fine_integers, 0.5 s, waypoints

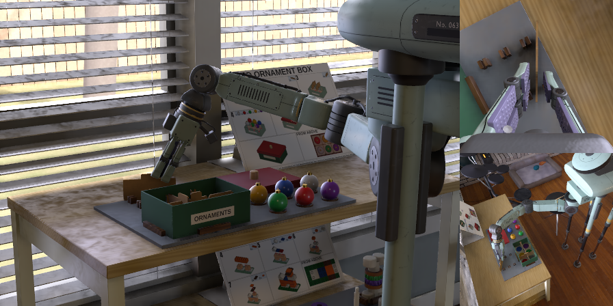R 908 104 79, 20 41 -89, 90 -43 0, 20. Base. Camera -664 948 558, 81 -54 -24, -55 -83 0
90753,10394,7877,-23990,-15068,-5749,1998,0,0,0

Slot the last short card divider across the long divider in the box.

90769,10427,7063,-23989,-15070,-5763,0,-1,-1,0
